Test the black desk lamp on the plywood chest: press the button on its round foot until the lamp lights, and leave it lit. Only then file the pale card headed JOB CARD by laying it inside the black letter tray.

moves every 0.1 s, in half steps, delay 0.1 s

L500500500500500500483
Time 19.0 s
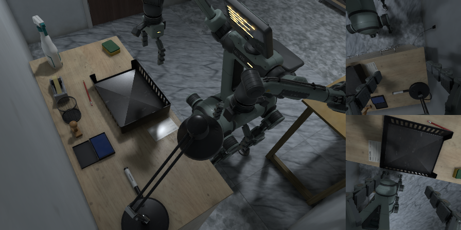C554 R496670448500600500446500584116e523626527 L564672358500600500553500415116e645632368

L503510482499504506500
L505524454496508515467
L505538432495510521500
L501548419494512525460
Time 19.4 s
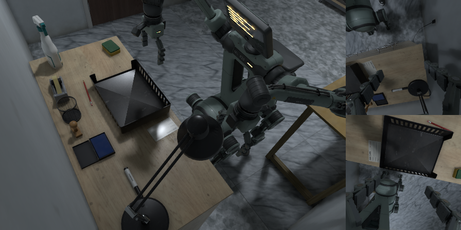C554 R496670448500600500446500584116e523626527 L564677349490599498549503413096e651638364

L489556417492514527470
L476558419492514527468
L463556425492514527500
L452556432492512525478
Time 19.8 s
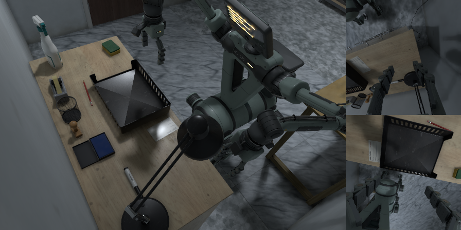C554 R496670448500600500446500584116e523626527 L560688333472596495539507408050e657648359

L441556440492512525500
L429554448492512523472
L422550455492510523500
L415546464492510523474
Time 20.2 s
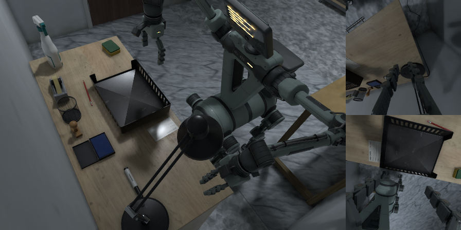C554 R496670448500600500446500584116e523626527 L544702319453588494528508404016e652656354

L409542472493510521500
L406536479495510521500
L403532485495510521500
L401530488493508519500
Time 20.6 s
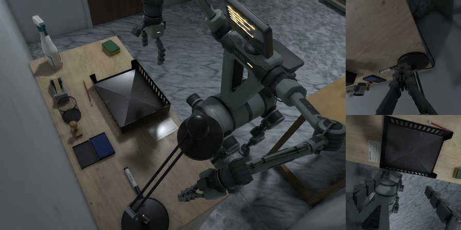C554 R496670448500600500446500584116e523626527 L527710314441581495520508402000e642659352

L398524494493508517500e423514500
L395516498495508517500e420516506
L407508502496506515500
L424504504496504512500
